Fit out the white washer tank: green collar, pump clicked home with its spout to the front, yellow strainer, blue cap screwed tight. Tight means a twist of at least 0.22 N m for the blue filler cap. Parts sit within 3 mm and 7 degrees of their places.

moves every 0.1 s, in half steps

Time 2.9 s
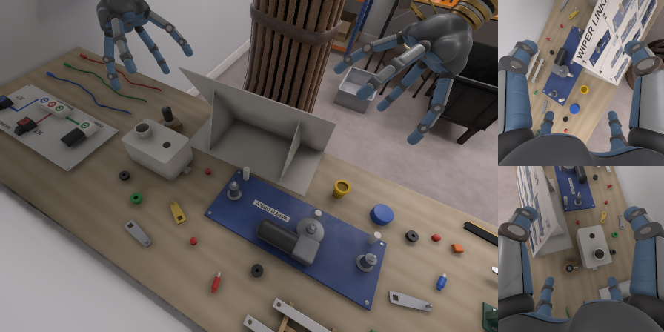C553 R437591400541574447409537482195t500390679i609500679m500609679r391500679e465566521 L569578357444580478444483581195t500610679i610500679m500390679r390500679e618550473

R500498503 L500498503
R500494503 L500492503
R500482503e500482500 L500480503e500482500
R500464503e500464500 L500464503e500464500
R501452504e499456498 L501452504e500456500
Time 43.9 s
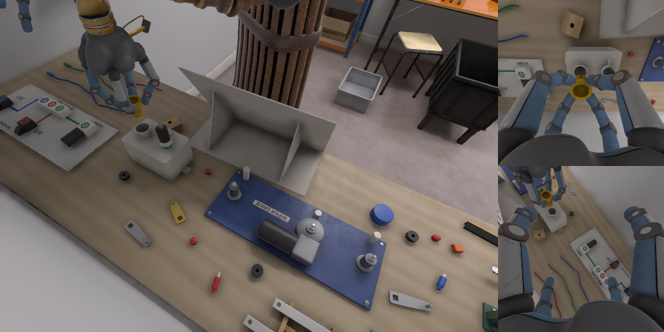C553 R376570424518574435409537518195t500390679i609500679m500609679r391500679e447546526 L427601380500600500597500525038t500529678i529501678m500471678r471500678e522546422

L497542497
L497548497
L500544500
L501534502500500500500
L501524502
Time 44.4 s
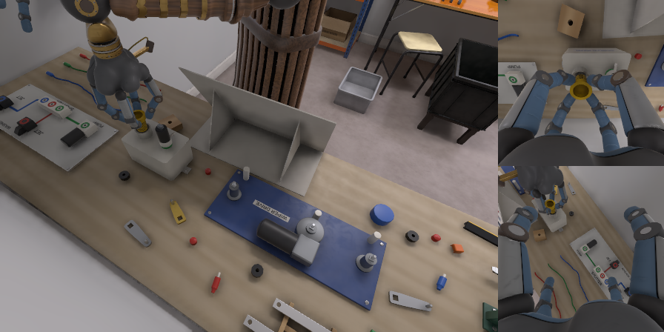C553 R376570424518574435409537518195t500390679i609500679m500609679r391500679e447546526 L426614379500600500597500525038t500529678i529501678m500471678r471500678e521547422

L501524502
L503530503
L503530503
L501530502
L501522502
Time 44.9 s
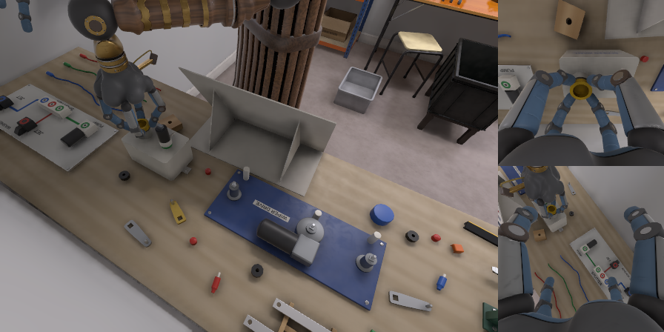C553 R376570424518574435409537518195t500390679i609500679m500609679r391500679e447546526 L426622379500600500597500525038t500529678i529501678m500471678r471500678e521547422

L501514502
L503506500
hold
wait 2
L503500500500500500500t500496498i493500497m500507497r507500497
Lt500499500i499500500m500501500r501500500
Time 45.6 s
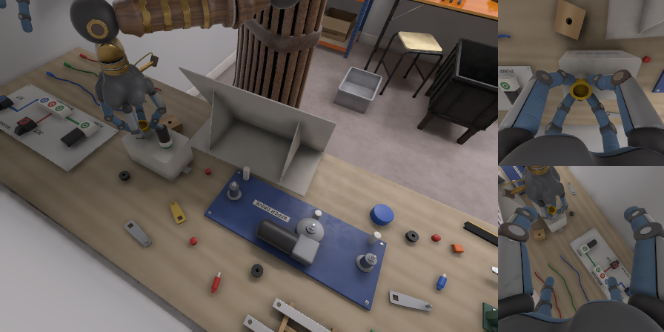C553 R376570424518574435409537518195t500390679i609500679m500609679r391500679e447546526 L426623380500600500597500525038t500529678i529501678m501471678r471500678e521547422

L503498500t500501500i501500500m500499500r499500500
Lt500502500i501500500m500498500r498500500
Lt500502500i502500500m500498500r498500500
L501500502t500503500i502500500m500498500r497500500
Lt500508500i509500500m500492500r491500500
L501494502t500512500i516499500m499488500r488500500
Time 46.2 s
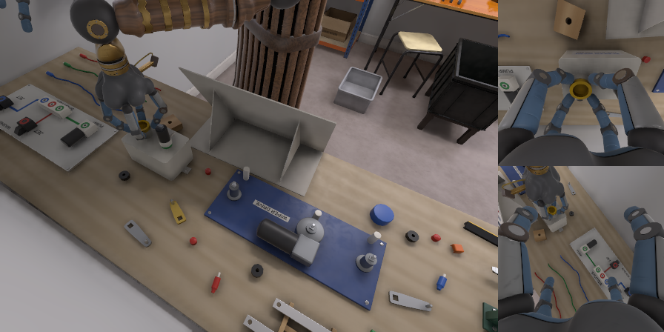C553 R376570424518574435409537518195t500390679i609500679m500609679r391500679e447546526 L426623379500600500597500525049t500535679i534501678m501467678r466500679e521547422

L501474502i512499500m499489500r490500500
L503452500498498501500i506499500r494500500
L512428496496494508500
L525412490491492515500e553492498
L543410477486490524500r499500500e591484501
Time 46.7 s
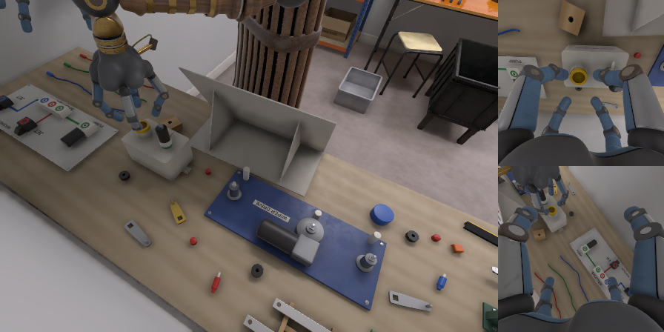C553 R376570424518574435409537518195t500390679i609500679m500609679r391500679e447546526 L428611378496600498596505528069t500544679i545500678m500456679r456500679e528546422

L562420465480488532500
L577440458475486533500
L584456454473484530500
L589468448474484522500
L589478445476482515500
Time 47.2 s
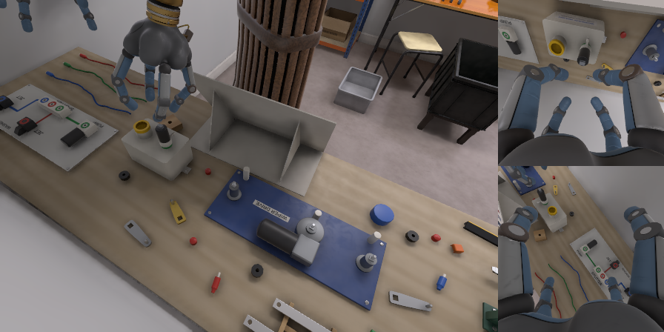C553 R376570424518574435409537518195t500390679i609500679m500609679r391500679e447546526 L448592365471592473586538535069t500544679i545500678m500456679r455500679e563534429

L591488444482480507500
L591492444489480499500
L592494442492480494500
L594496444494478492500e522482518
L594496444495478491500e518486516
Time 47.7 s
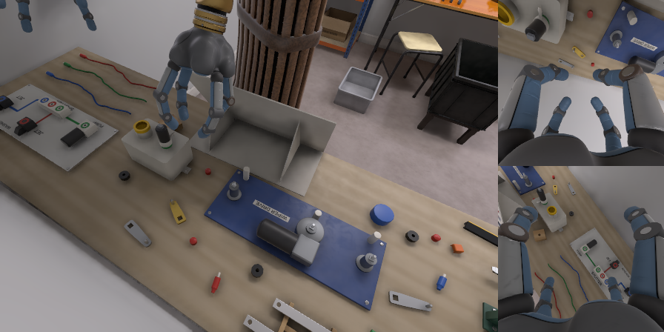C553 R376570424518574435409537518195t500390679i609500679m500609679r391500679e446546526 L474590349479588458578541547069t500544679i545500678m500456679r455500679e575526437

L592494445495478491500e511490517
L593494447494476492500e507492518
L595494448495476494500
L593494450498478494500
L593496450498478494500
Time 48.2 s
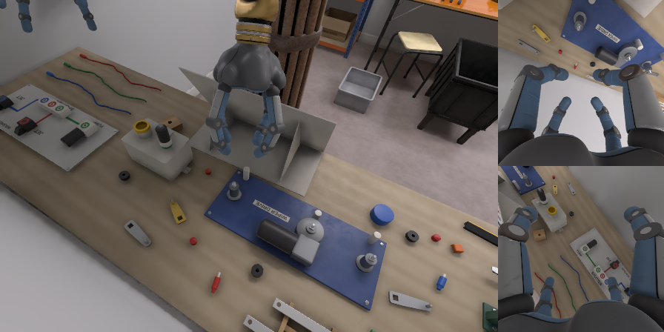C553 R376570424518574435409537518195t500390679i609500679m500609679r391500679e446546526 L500589334494588453569538562069t500544679i545500678m500456679r455500679e578523441

L594496451496476495500
L596496453496476495500
L597496454496478495500e500500503
L598496456496478495500e502498499
L601496459496478495500
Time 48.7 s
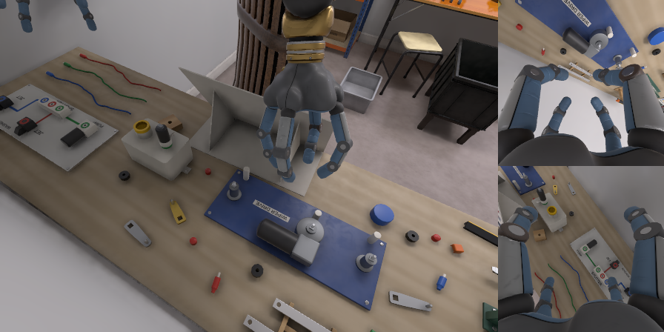C553 R376570424518574435409537518195t500390679i609500679m500609679r391500679e446546526 L525588321506587451557537573069t500544679i545500678m500456679r455500679e578523443

L600496462496478498500
L601498466496478498500
L604498472497478497500
L606500481497480497500
L606502491497480497500e508494506
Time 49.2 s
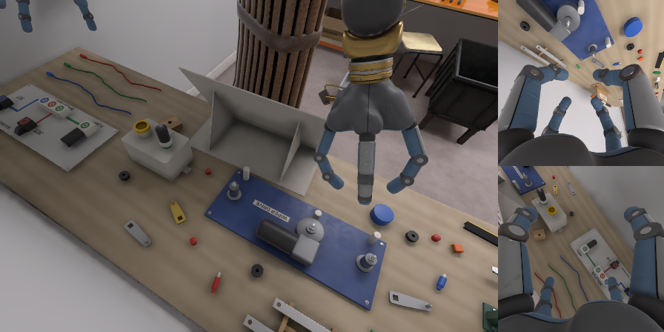C553 R376570424518574435409537518195t500390679i609500679m500609679r391500679e446546526 L557589311519586452540538583069t500544679i545500678m500456679r455500679e577523443

L606504509496480495500e510490518
L602510527499480496500e507488528
L596524538507482502500
L587542543516482507500
L574562537525482515500
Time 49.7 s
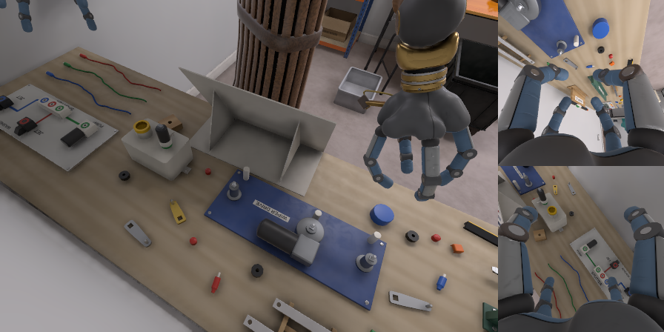C553 R376570424518574435409537518195t500390679i609500679m500609679r391500679e446546526 L584595318527588461524533591069t500544679i545500678m500456679r455500679e580520448

L561580527535484523500
L546592519538486528500
L534598513535488531500
L520596509529488526500
L512590508522490518500
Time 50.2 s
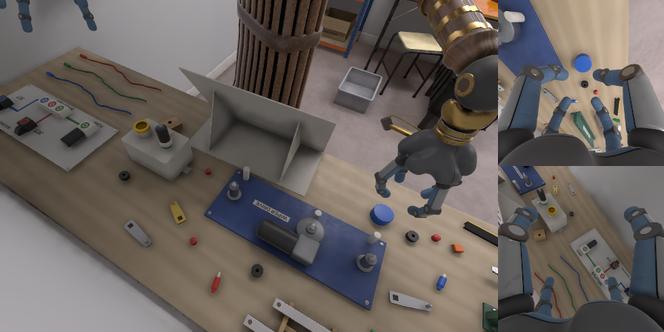C553 R376570424518574435409537518195t500390679i609500679m500609679r391500679e446546526 L595621324505600494506506600069t500544679i545500678m500456679r455500679e583521428

L506572508513492510500
L504550505505494503500
L501532504
L503522503
L501512502
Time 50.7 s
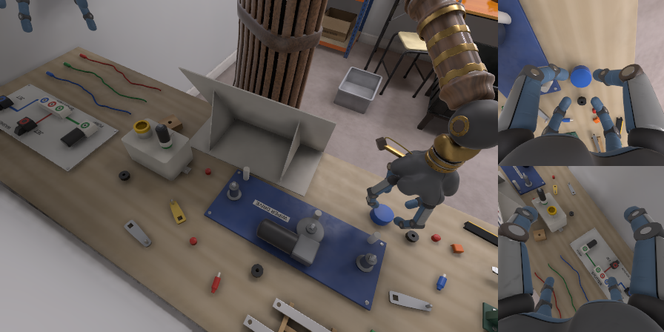C553 R376570424518574435409537518195t500390679i609500679m500609679r391500679e446546526 L596635325500600501501499600069t500544679i545500678m500456679r455500679e580523419

hold
hold
hold
L503514503
L504532502
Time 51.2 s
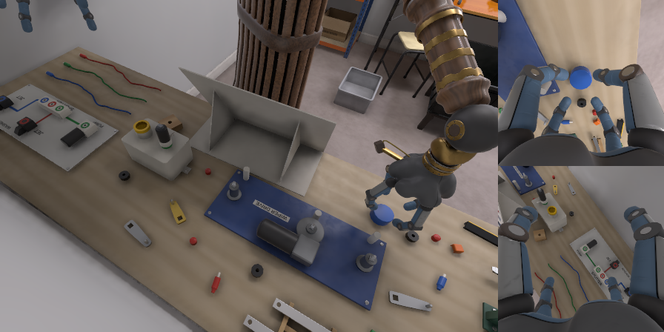C553 R376570424518574435409537518195t500390679i609500679m500609679r391500679e446546526 L596638325500600500501500600069t500544679i545500678m500456679r455500679e580523418

L501540502498500501500
L500540500
L498530501
L500518503
L503510503
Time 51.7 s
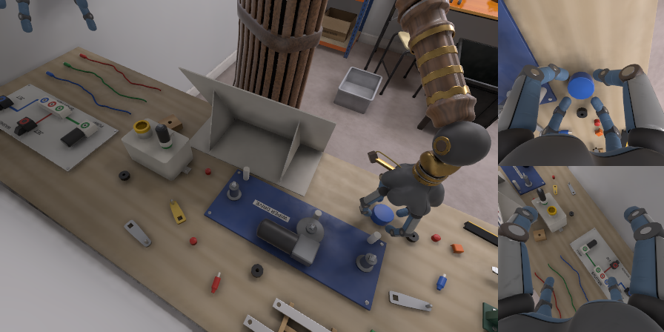C553 R376570424518574435409537518195t500390679i609500679m500609679r391500679e446546526 L597647325500600500501500600069t500544679i545500678m500456679r455500679e577524413

L501506502
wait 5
L500498503
hold
hold
L498498504t500497500i498500500m500502500r502500500
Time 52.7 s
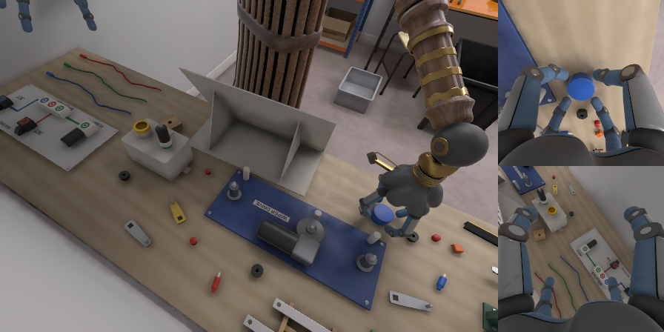C553 R376570424518574435409537518195t500390679i609500679m500609679r391500679e446546526 L596648325500600500501500600069t500544679i545500678m500456679r455500679e577525413

Lt500495500i496500500m500504500r504500500
L500500503r504500500
Lt500495500i496500500m500504500r504500500
Lt500495500i496500500m500504500r505500500
Lt500495500i496500500m500504500
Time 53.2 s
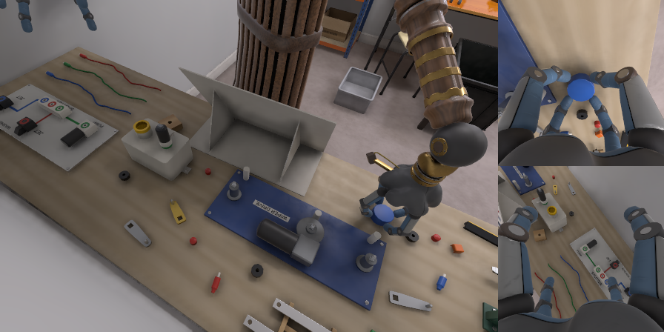C553 R376570424518574435409537518195t500390679i609500679m500609679r391500679e446546526 L596648325500600500501500600055t500536679i539500678m500461679r462500679e577525413

Lt500495500i496500500m500504500r505500500
L500494503t500499500i496500500m500501500r505500500
L500474503499502498500t500501500i496500501m500499500r500501500
L501450502496502495500i499500501r499500500
L498426501490504490500t500492497i493500496m500510496r509500496e528482557
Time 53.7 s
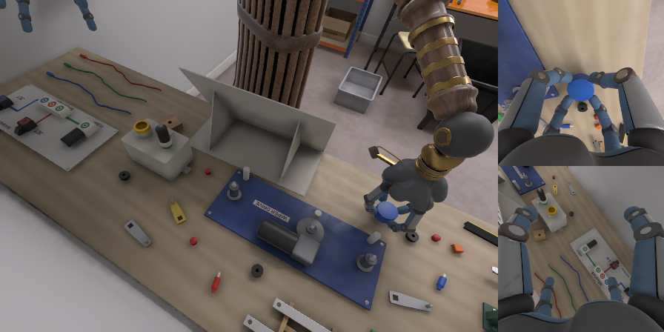C553 R376570424518574435409537518195t500390679i609500679m500609679r391500679e446546526 L596640325503600497502502600054t500536679i536500680m500461679r463500679e578524417

L495408504482506484500t500486494i484500492m500519492r519500492e532478580
L490398503474508477500t500482492i478500488m500524489r525500488e525478593
L483398501467508473500t500484493i479500490r524500489e509484596
L475398497466510471500
L467398494466510474500
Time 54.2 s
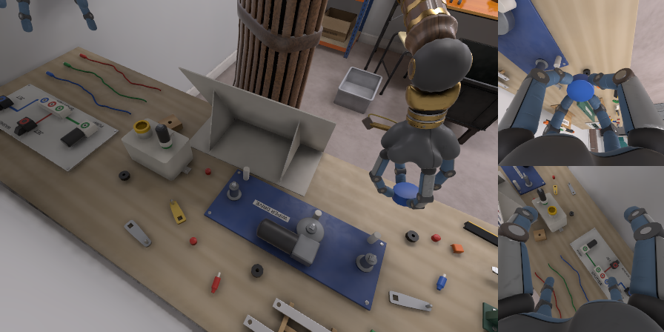C553 R376570424518574435409537518195t500390679i609500679m500609679r391500679e446546526 L592612323525592470514528595049t500533678i534500677m500464678r465500678e582519443

L457402486471510477500e469510564
L449408479479512484500e474510537
L436418472488512495500
L427432467496514501500
L414454462498514504500
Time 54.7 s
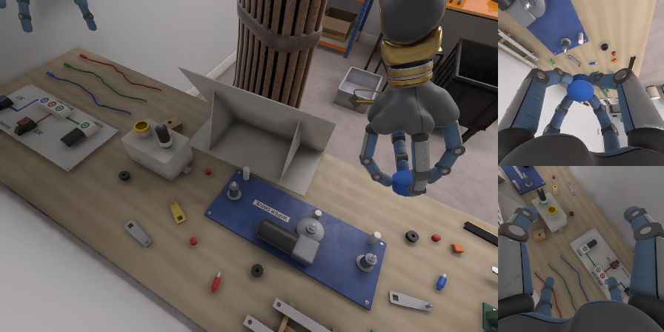C553 R376570424518574435409537518195t500390679i609500679m500609679r391500679e446546526 L578591317529585455526538589049t500533678i534500677m500464678r465500678e578521450

L406472461497514505500
L401482464497516505500
L399488471497516505500e487518462
L394492481498516507500e486518467
L394494491498516507500e483516473
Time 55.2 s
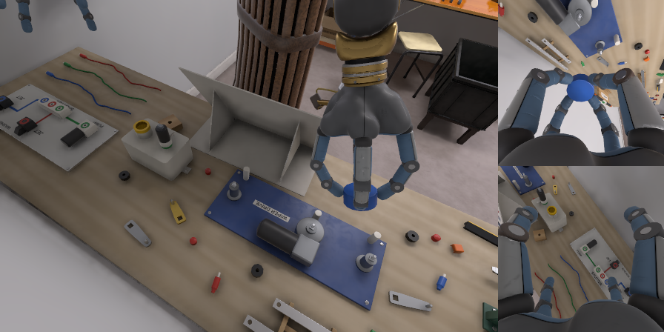C553 R376570424518574435409537518195t500390679i609500679m500609679r391500679e446546526 L546586306516585450538542582049t500533678i534500677m500464678r465500678e574526440

L395494501499516506500e482514478
L395496511499516506500e483512483
L396496521501516507500e486512489
L398498530501516507500e488510492
L401498537501516507500t500484493i480500492m499523490e491506495
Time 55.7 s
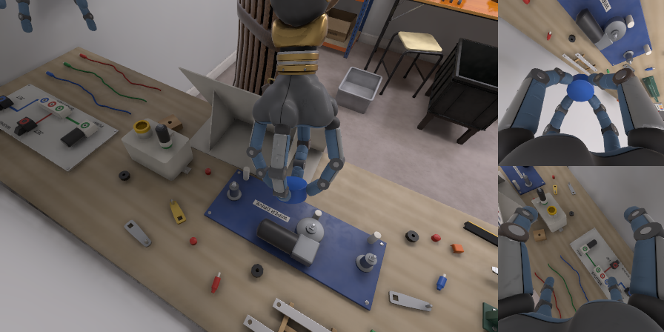C553 R376570424518574435409537518195t500390679i609500679m500609679r391500679e446546526 L517586310504585448548544576049t500533678i534500677m500464678r465500678e570530435

L403498543502516506500e492506494
L404500547504516507500e493504495
L405502552504518507500e493504495
L408500558504518507500e495504497
L410502561504516507500e495504497
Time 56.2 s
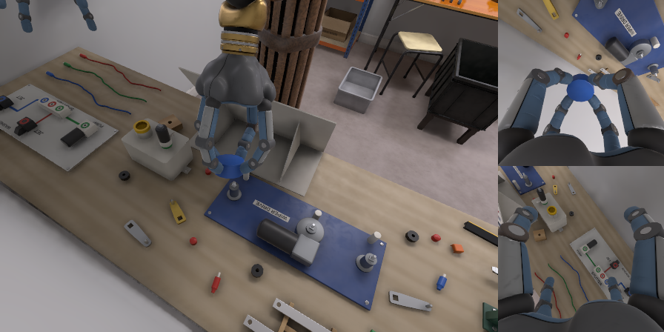C553 R376570424518574435409537518195t500390679i609500679m500609679r391500679e446546526 L489587324491587451556545569049t500532678i534500678m500464678r465500678e568531434

L414502562504516507500e496502495
L415502567505516509500e496502495
L418502570505516509500e493504495
L419502571505516509500e492506494
L420502573509514508500e484510490
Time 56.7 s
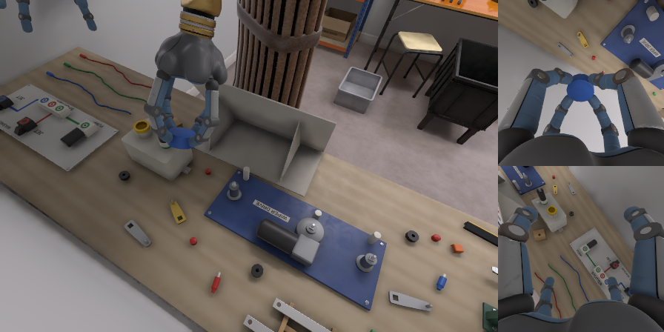C553 R376570424518574435409537518195t500390679i609500679m500609679r391500679e447546526 L465588342478587457563547562049t500532678i534500678m500464678r465500678e566532433

L423504573514514504500e472516484
L423504573522514498500e447528473
L421504575530514489500e418540466
L421508575536512481500
L420512573535510474500
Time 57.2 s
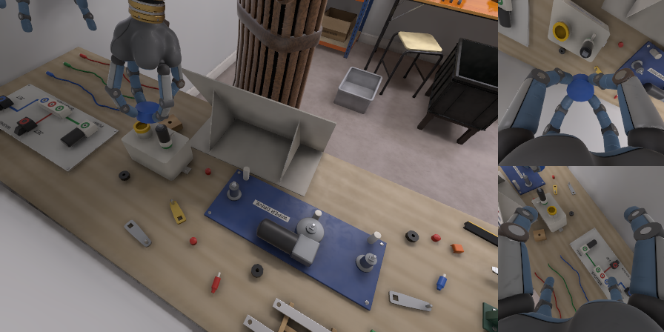C553 R376570424518574435409537518195t500390679i609500679m500609679r391500679e446546526 L443590363482597482573525563049t500532678i534500678m500464678r465500678e549540426

L422516572531510472500
L426522571526508471500
L441530561516506479500
L456536547508504488500
L477532529506502495500
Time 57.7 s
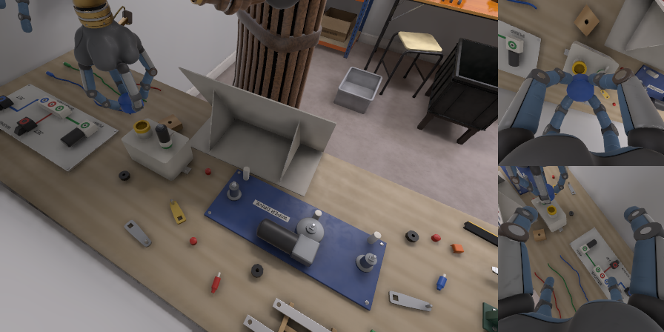C553 R375570424518574435409537518195t500390679i609500679m500609679r391500679e447546526 L426599379500600499579500561049t500532678i534500678m500464678r466500678e521546422

L493524514502502499500
L498516504
L500510500
L500502500501500502500
hold
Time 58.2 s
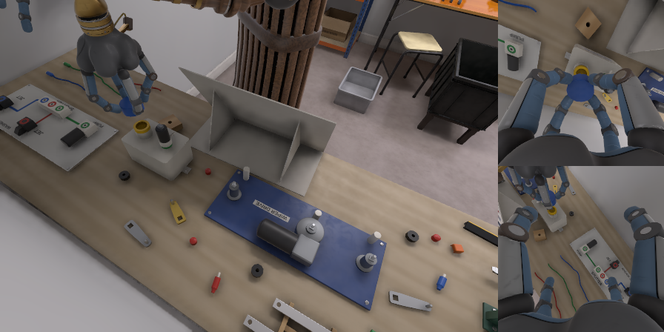C553 R376570424518574435409537518195t500390679i609500679m500609679r391500679e447546526 L426602380500600500580500560049t500532678i534500678m500464678r465500678e520547422

hold
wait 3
L503500500
hold
hold
hold
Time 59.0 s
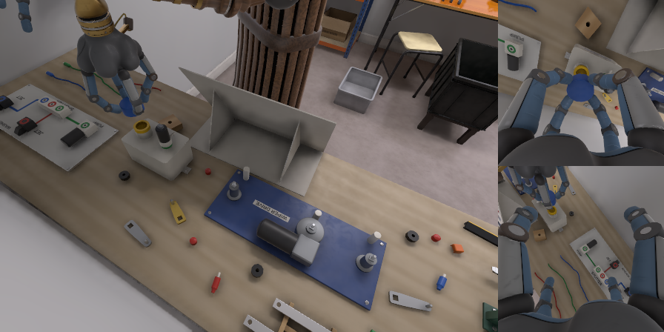C553 R376570424518574435409537518195t500390679i609500679m500609679r391500679e447546526 L426602380500600500580500560049t500532678i534500678m500464678r465500678e520547422

L508514501502500509500
L516534497505500516500
L520546496507500525500
L519548495507500528500
L514542499506498521500
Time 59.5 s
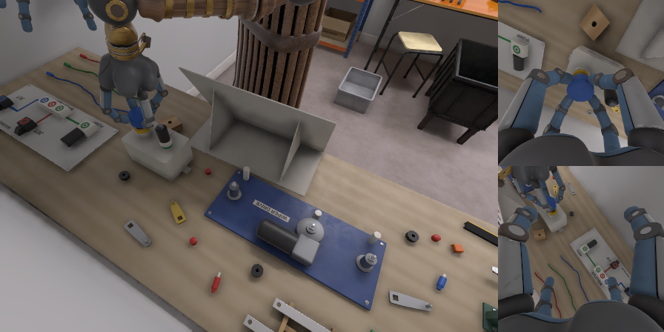C553 R376570424518574435409537518195t500390679i609500679m500609679r391500679e447546526 L429612379483598505579511561049t500532678i534500678m500464678r465500678e532545423

L507530499504498512500
L501518502
L500510503
L495506507
L491502508499500498500
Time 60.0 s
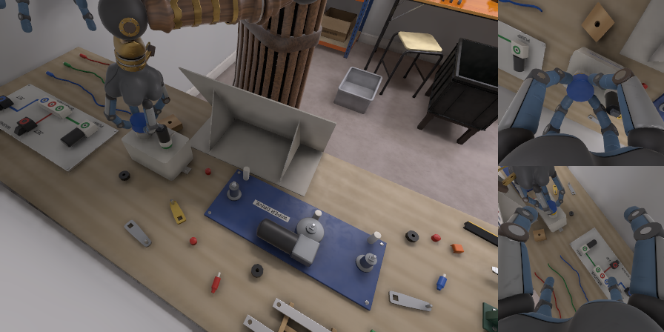C553 R376570424518574435409537518195t500390679i609500679m500609679r391500679e447546526 L428617379480598506578512561049t500532678i534500678m501464678r466500678e535544424

L489500506497500490500
L491502505494500479500
L493504504491500474500
L493506504491500474500t501484492i481499491m498524489r523500489
L497508503495500484500
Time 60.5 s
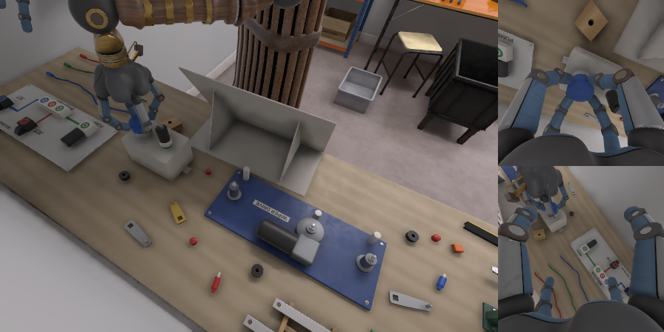C553 R375570424518574435409537518195t500390679i609500679m500609679r391500679e447546526 L426618380499600501579501561049t500532678i534499678m500464678r466500678e523546422

L501510502
L506510501
L506510501
L504510502
L504510502499500498500t501484493i482501493m500524490
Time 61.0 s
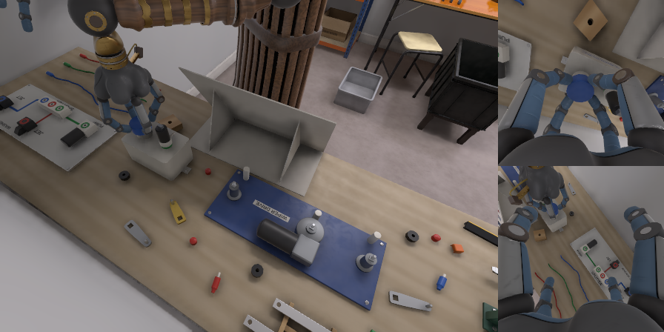C553 R376570424518574435409537518195t500390679i609500679m500609679r391500679e447546526 L426620380499600500579500561049t500532678i534498677m500463678r465499678e522546422

hold
hold
L504510502499540498500
L504510502499582498500
L504510502499596498500
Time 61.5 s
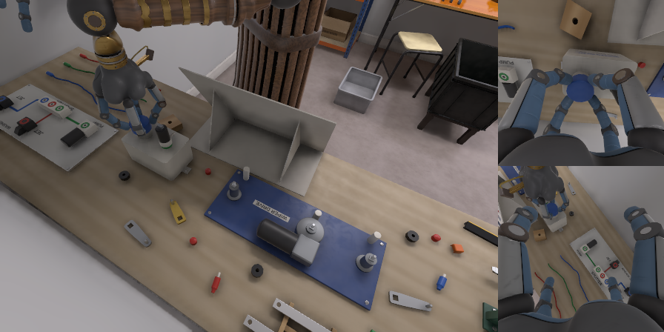C553 R376570424518574435409537518195t500390679i609500679m500609679r391500679e447546526 L426620380500600500597500526049t500532678i534498677m500463678r465499678e522546421

L506510501500596500500
L503506500500570500500t501484492m499525488r523499489
L503502500499532498500
L503502500497508500500
hold
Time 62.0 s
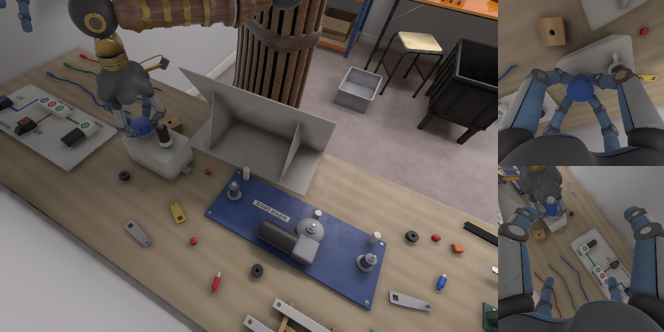C553 R376570424518574435409537518195t500390679i609500679m500609679r391500679e447546526 L427620380500600500599500485049t500532678i534500678m500464678r466500678e523546420

Lt501484492i483500493m499522490r522499490
Lt500492497i492500497m500511496r511499496
L503498500t500501500i500500501m500501500r501500500
Li501500500m500499500r499500500
Lt500502500i501500500m500499500r499500500
L501498502500500500500i502500499m500499499r498500499
